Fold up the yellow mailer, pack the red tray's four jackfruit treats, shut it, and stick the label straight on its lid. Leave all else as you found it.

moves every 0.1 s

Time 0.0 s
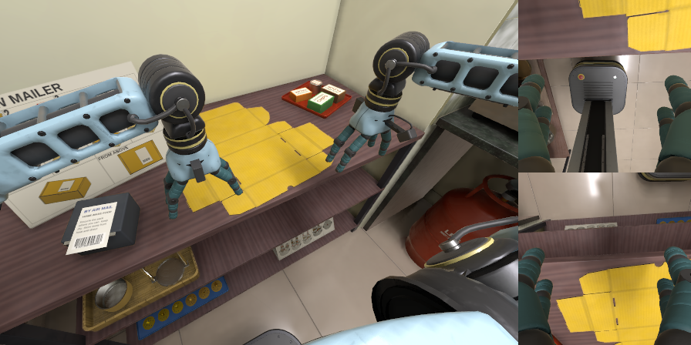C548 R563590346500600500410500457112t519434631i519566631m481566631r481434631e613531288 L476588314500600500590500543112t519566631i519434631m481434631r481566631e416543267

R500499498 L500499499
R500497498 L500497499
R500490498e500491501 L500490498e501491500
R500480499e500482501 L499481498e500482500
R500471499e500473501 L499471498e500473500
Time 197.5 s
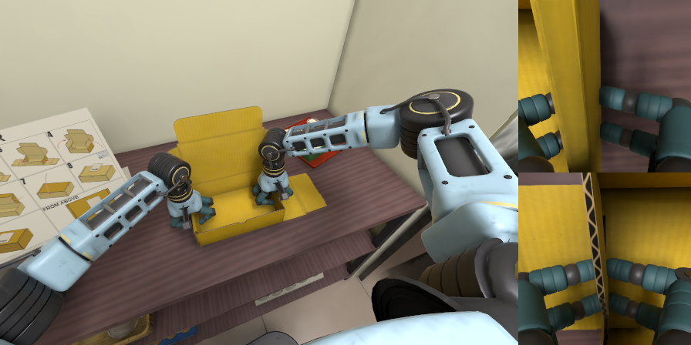C548 R514642348502600494405500468000t519493608i519507608m481507608r481494608e576553324 L456642329502600500405502468006t519501606i519479610m481479610r481501606e420585261

R500503499501500501500i500488491m500489492 L502499500499500503500i500512492r500492494
R500503500502500501500m500489491 L501498500499500505500
R500504500503500501500t500508494 L501498500498500506500t500495497
R501504500503500501500 L500498500498500508500
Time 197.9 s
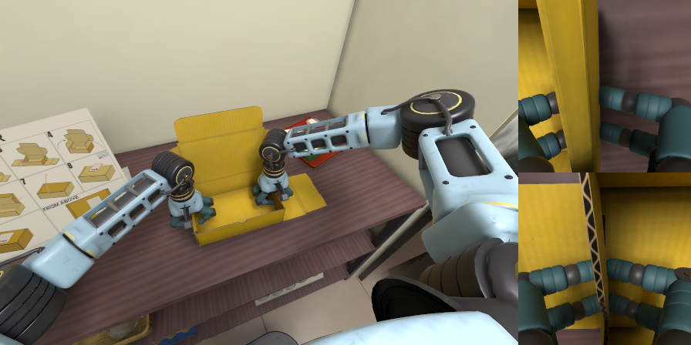C548 R514643348501600496405500468000t519494607i519507607m481507608r481494607e576553324 L455642329497600499405497468005t519500606i519479609m481480609r481501606e421584262

R501505500503500501500 L500498499497500508500
R501505500503500501500 L499498499498500508500
L499498499498500507500
L499499499498500506500
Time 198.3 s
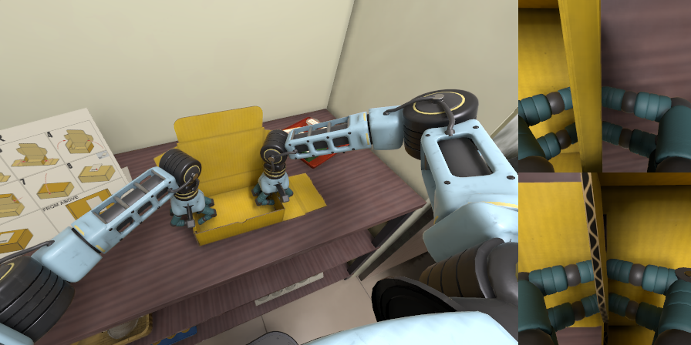C548 R514643349500600499405499468000t519494607i519507606m481507608r481494607e577553323 L455641329489599496406488468005t519500606i519480609m481480609r481501606e423583264

hold
hold
hold
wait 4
L500502500i500509494m500509494r500494495
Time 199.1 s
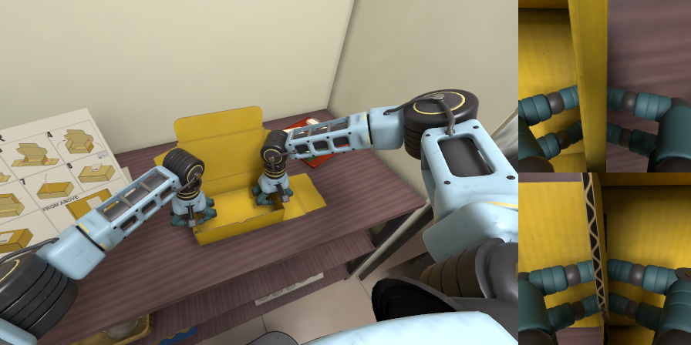C548 R514643349500600499405499468000t519494606i519507606m481507608r481494607e577553323 L454641329487599495406486468005t519500606i519480609m481480609r481501606e425582265

Rt500507496r500512490 L500505500t500496497m500508495r500494496
L500508500
L500509499i500508495
L500510499t500496498m500507496r500495496
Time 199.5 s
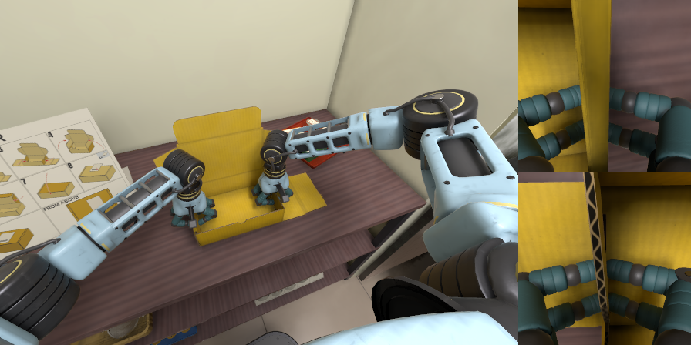C547 R514643349500600499405499468000t519494607i519507606m481507608r481494607e577553324 L455642330487599495406486468004t519500606i519480608m481480609r481501606e425582266

L500512499
L500512500
L500513500
Lt500497499r500495497
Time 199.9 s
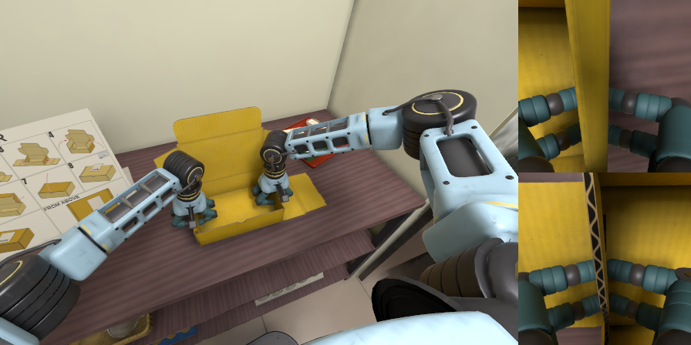C547 R513643349500600499405499468000t519494607i519507606m481507608r481494607e576553324 L454643330488599496406487468004t519500605i519480607m481480607r481501604e425583266

L500513499i500507497
Ri500489493 L500514499
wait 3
Lt500498501i500505499m500504499r500496500
L500514499t500498502i500504500m500503500
Li500503500r500497501
Lt500499502m500502500
L500514499i500503501m500502501r500498502
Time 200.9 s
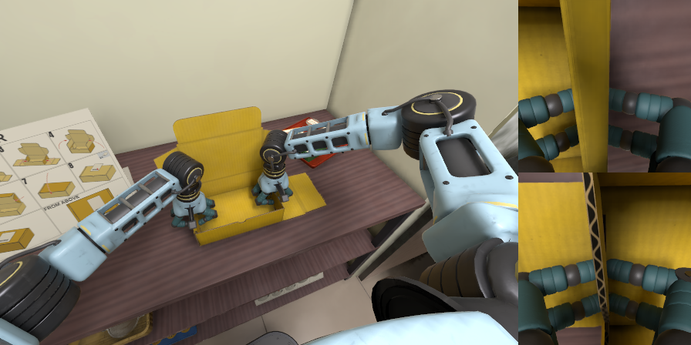C547 R513643350500600499405499468000t519494607i519507606m481507608r481494607e576554325 L454644330488599496406488468004t519500604i519480606m481480606r481501603e425583266

Li500502501
L500514499
Rm500488490r500512489 Lm500501501
L500514499t500499502r500498502
L500515499m500501502
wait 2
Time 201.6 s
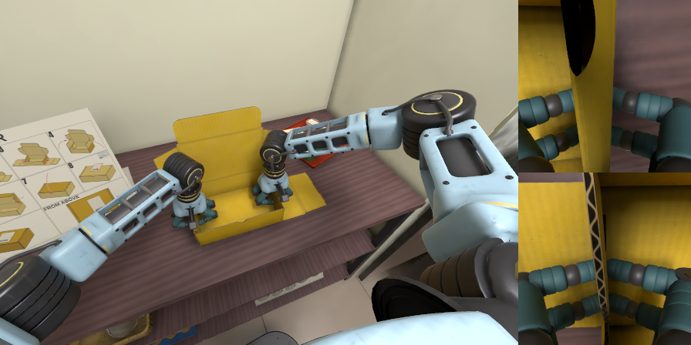C547 R513643350500600499405499468000t519494607i519507606m481507608r481494607e576553325 L454644330488599496406488468005t519501606i519480605m481480607r481501603e425583266

Li500501502r500499502
Lt499499501i500500503m500500502r500499503
L500514499i500499503m500499502r500500503
Lt500500501
L500514499r500500502
R500504499 Li500500501m500499501
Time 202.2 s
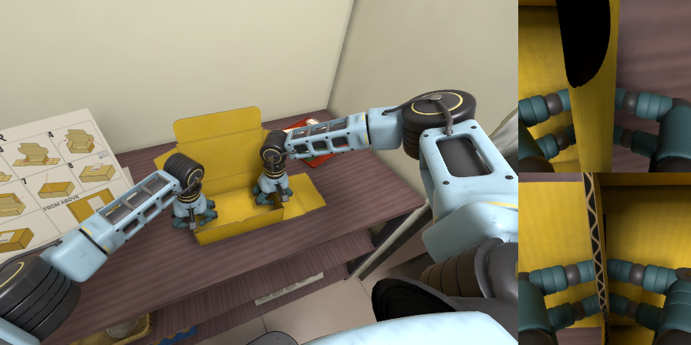C547 R513643349500600499405499468000t519494607i519507607m481507608r481494607e576553324 L454645330488599496406488468006t518501607i519479607m481479608r481502605e425583266

L499514499
Li500499501
L499514499
hold
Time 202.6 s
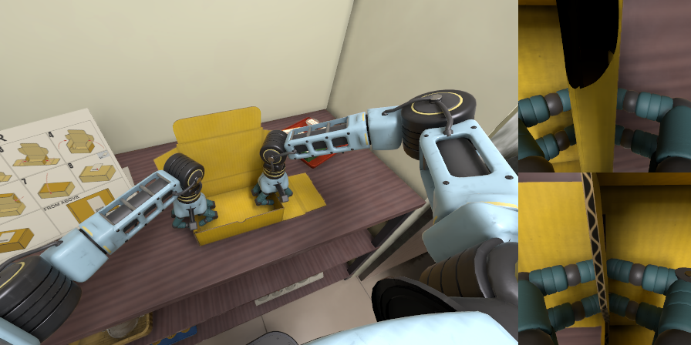C547 R513643349500600499405499468000t519494607i519507607m481507607r481494607e576553324 L454645330488599496406488468007t519502607i519479607m481479607r481502606e425583266

L499515499
hold
hold
hold
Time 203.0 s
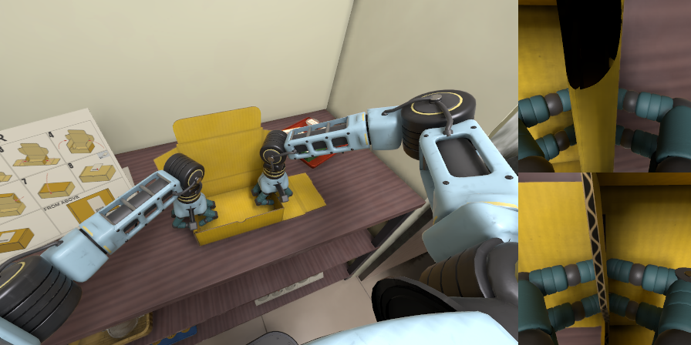C547 R513643350500600499405499468000t519494607i519507607m481507607r481494607e576554325 L454645330488599496406488468007t519502607i519479607m481479607r481502606e425583266

R500505499t500507497i501490494m501489491r501511491 Lt500498499i500502500m500501500r500497499
R500506499 L499515499t500496497i500506498m500505498r500494496
R500507499t500506497m501490492r501510491 L499516499t500495497i500508497m500507497r500493495
R501508499 Lt500494497i500508496m500507496r500492495
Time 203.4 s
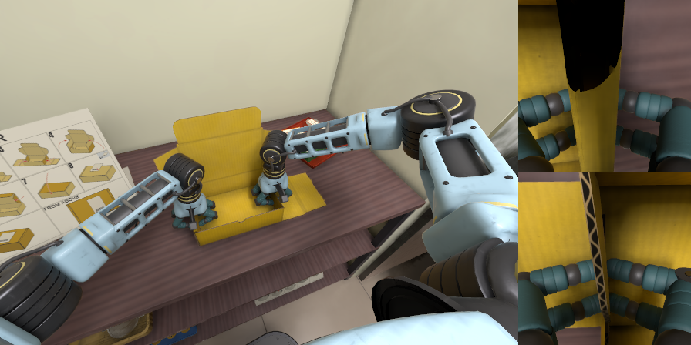C547 R513643350500600499405499468000t519494608i519507607m481507607r481494607e576554325 L454645331488599496406487468005t519501607i519480607m481480607r481502606e425584266

Ri501491495r501510492
Rm501491493 Lr500492496
Rr501509493
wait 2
L499516499t500493495i500509495m500509495r500491493
L498517499i500510494
L497517498m500510494r500490492
Lr500490493
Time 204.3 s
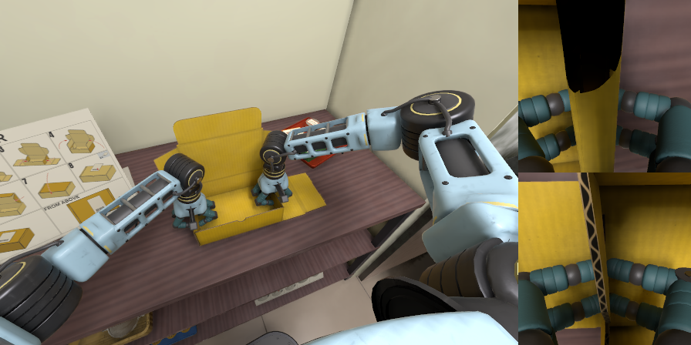C547 R513643350500600499405499468000t519494608i519507607m481507607r481494606e576554325 L454645331488599496406487468004t519500607i519481607m481481607r481501606e425584266

hold
R500507499500500499500 L497517498
hold
Ri501491494m501491495r501509494
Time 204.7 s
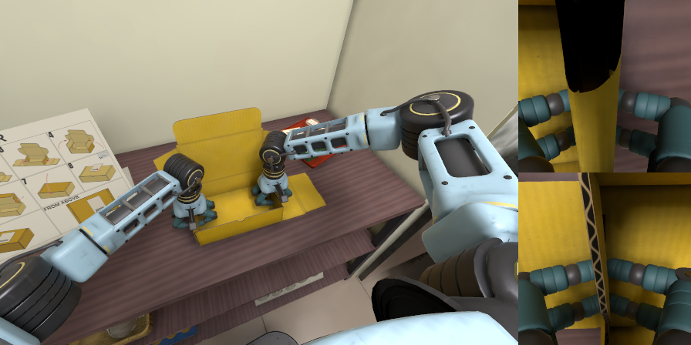C547 R513643350500600499405500468000t519494608i519507607m481507607r481494606e575554325 L454645330488599496406487468004t519500607i519480607m481481607r481500606e425584266

hold
hold
R501504500t500503498i500495497m500496497r500505497 L497516498t500494496i500509495m500509495r500491494
R501503500t500500501i500500501m500500499r500500499 L497514498
Rt500498500i500502500m500502500r500498500 Li500508496m500508496r500492495
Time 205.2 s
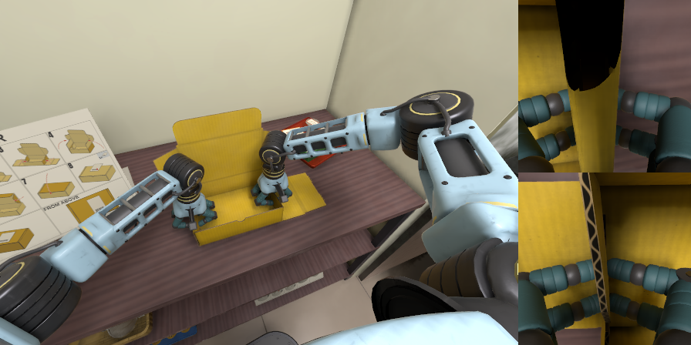C547 R513643349500600499405500468000t519493608i519508608m481508607r481493607e575554325 L454645330488599496406487468004t519500607i519480607m481480607r481500606e425583266

R500501499t500496500i500504500m500504500r500496500
R498493499501500500500t500488500i500511500m500510501r500489501 Lt500495497m500507496
R495485498t500481503i500522504m500522505r500477505 Lr500493495
R485481495499500500500t500481504i500518504m500518504r500481505
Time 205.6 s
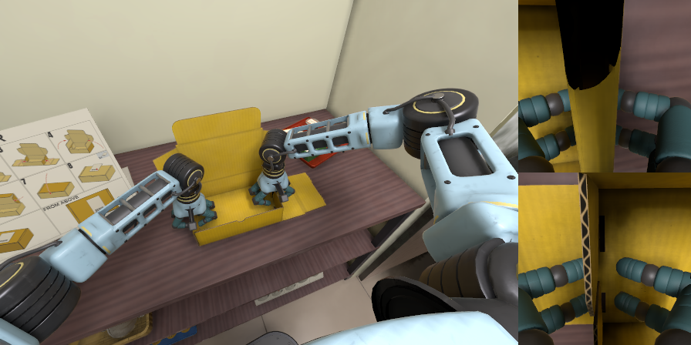C547 R512641349500600500405500468026t519479609i519521610m481521610r481480609e576553324 L454645330488599496406487468004t519500607i519480607m481480607r481500606e424583265

R477485491496500499500t500489504i500511504m500512504r500488504
R470491485494500498500
R469495481492500497500m500501501 Li500508496
R473499475491500497500
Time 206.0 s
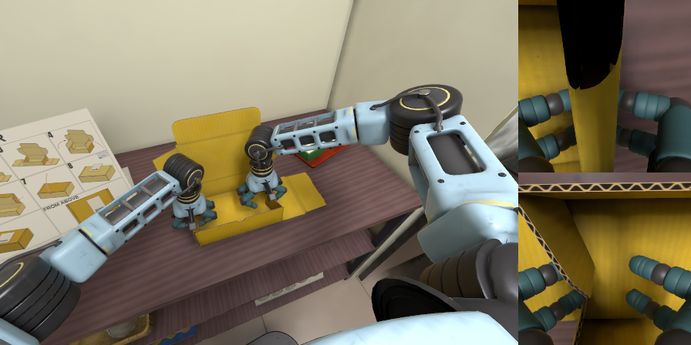C547 R504637344502600493405500468040t519472613i519528612m481528612r481472612e570552326 L454645330488599496406487468004t519500607i519480607m481480607r481500606e425583265

R479501471491500497500
R486502469492500497500
R492502470493500498500
R495501479
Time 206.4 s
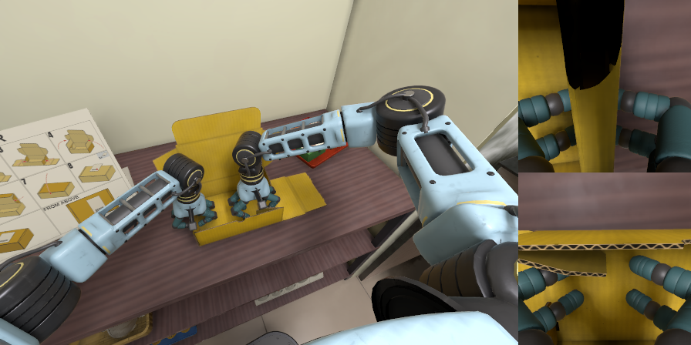C547 R500638334505599485405500468041t519471613i519528613m481528612r481472612e565553327 L454645330488599496406487468004t519500607i519480607m481480607r481500606e425583265

R497500490
R499496505500500500500
R502491517503500501500
R505483525506500502500t500501499e509487498
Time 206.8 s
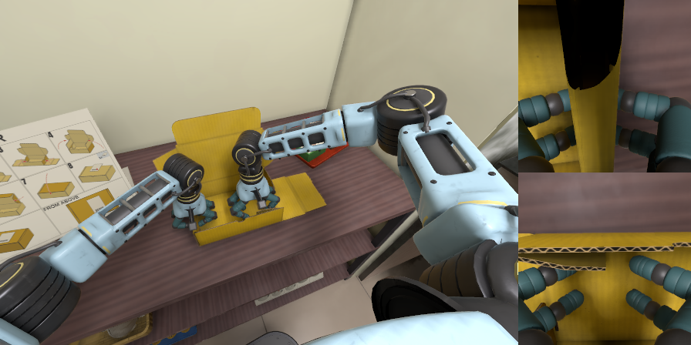C547 R500636335504599486405500468040t519472613i519528613m481528612r481472612e566553327 L454645330488599496406487468004t519500607i519480607m481480607r481500606e425583265

R508478527508500502500
R511474527509500503500
R514472525509500503500
R519474525508500505500
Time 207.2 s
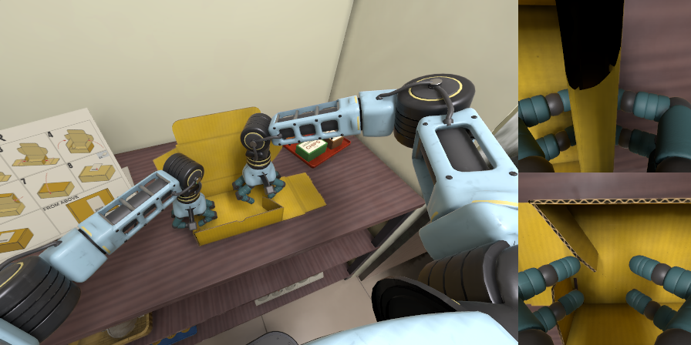C547 R503629343501600494405499468040t519472612i519528613m481528612r481472612e571548326 L454645330488599496406487468004t519500607i519480607m481480607r481500606e425583265

R523477524505500508500
R526483523501500511500
R525488520498501512500
R518493514498500509500
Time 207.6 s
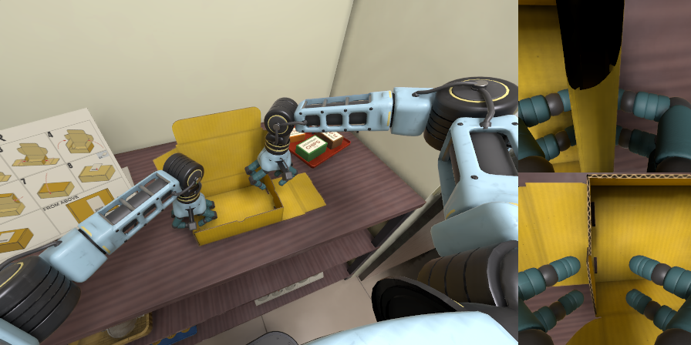C547 R512622351489599497406489468040t519472612i519528613m481528612r481472612e582547322 L454645330488599496406487468004t519500607i519480607m481480607r481500606e424583265

R510497508
hold
L497514498
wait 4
R497502502
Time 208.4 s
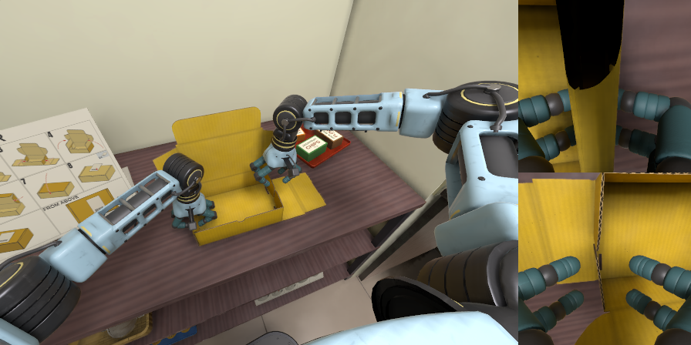C547 R513621352486599496406486468040t519472612i519528613m481528612r481472612e586548320 L454645330488599496406487468004t519500607i519480607m481480607r481500606e424583265

hold
R497502502
hold
hold
R500500501499500501500 L497512498i500507497m500507497
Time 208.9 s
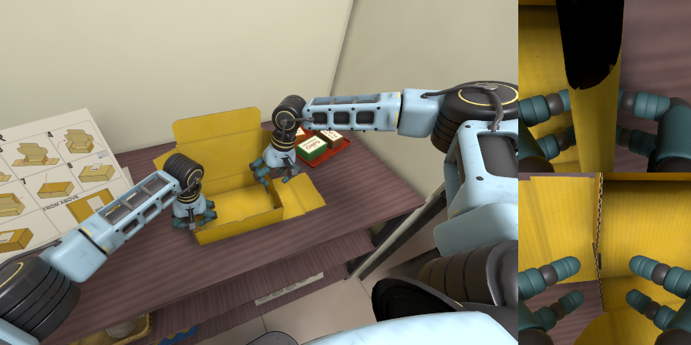C547 R513622352486599496406486468040t519472612i519528613m481528612r481472612e585548320 L454645330488599496406487468004t519500607i519480607m481480607r481500606e424583265

R506499501498500504500 L497506498t500498499i500504499m500503499r500497498
R515497502496500509500 L497499498t500501500i500499500m500499500r500501500
R526496504495500514500 L497497498t500503500i500498500m500498500r500503500
R536496506495500517500 L498496499t500504500i500497501m500497501r500504500
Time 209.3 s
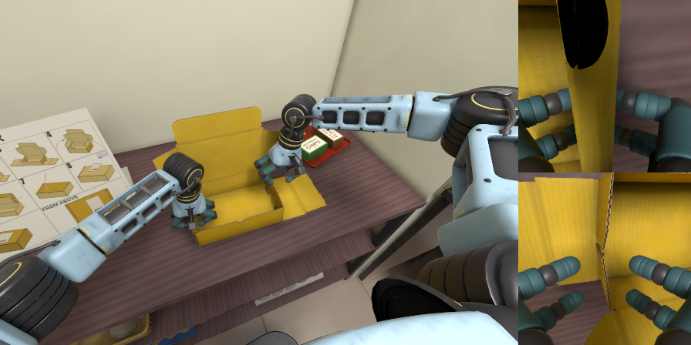C548 R517621352479597493408478468040t519472612i519528613m481528612r481472612e591549316 L454644329487599495406486468007t519501608i519478608m481478608r481502606e424583264

R543499508496500514500 L500495499t500517500i500491507m500491507r500518501
R546504510 L502495499500500501500t500523505i500475523m500475523r500526507
R547510512 L504495499500500502500t500522508i500476523m500471524r500526509
R545516513 L505498499499500502500t500517507i500477519m500472520
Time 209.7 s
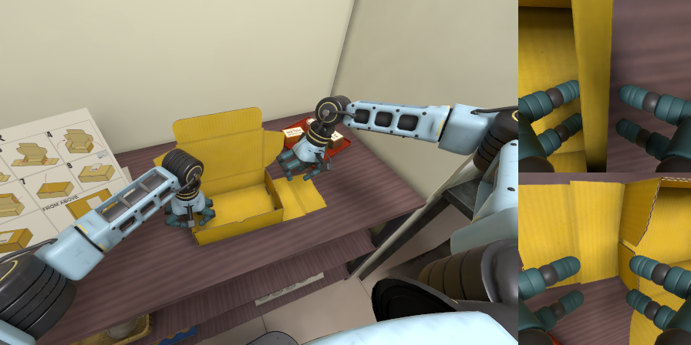C547 R530621356467594489411465469040t519472612i519528613m481528612r481472612e601552309 L454640330486599496406486468033t519522612i519473622m481473623r481523612e424582266

R541527514 L507506500498500503500t500510504i500474511m500473511
R535534514 L509510501497500504500i500471505m500472505
R528537511 L510512501497500504500i500469502m500468501
R520533508 L510511501497500505500i500465500m500463499
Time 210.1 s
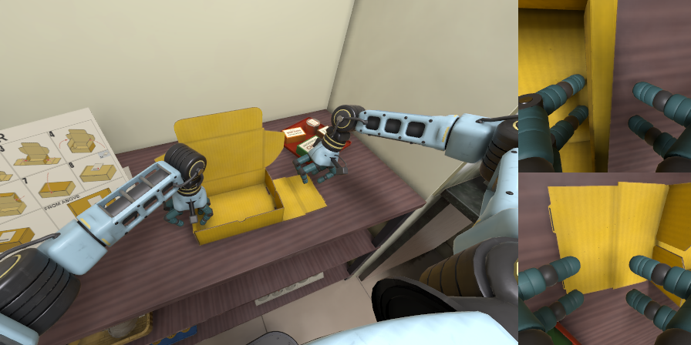C547 R541629360467594489411465469040t519472612i519528613m481528612r481472612e603555309 L455638331485599496407484468042t519532616i519473632m481475633r481531615e426581268

R512523505e497501504 L510511501i500462497m500460497r500501500
R506513503e497499503 L510511501497500505500i500459495m500459495
Re499498501 L509511501i500459493m500458493
L508512500i500461492m500459491
